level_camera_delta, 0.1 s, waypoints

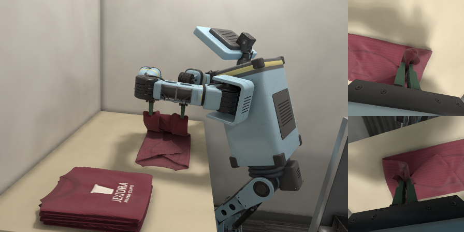R 85 447 1383, -1 100 1, -8 1 -100, 6. L -93 448 1396, 0 100 0, 8 0 100, 7. Base. Camera 617, 3 31 95, 100 -9 0

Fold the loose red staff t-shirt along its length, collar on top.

R501499499500499500499 L500500500500498501498 B488504533
